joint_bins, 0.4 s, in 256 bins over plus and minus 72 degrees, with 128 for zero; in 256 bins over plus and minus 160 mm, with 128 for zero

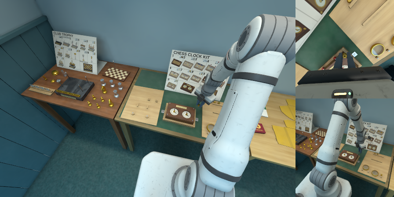R joints 7 35 116 0 29 -145, 531 -60 91, 1 0 -100, -67 -74 0, 14. Torso joints 520. Base. Camera -3 166 764, 60 13 -79, 21 -98 0

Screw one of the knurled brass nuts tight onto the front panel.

123 129 133 128 122 91 21 128 128 128 128
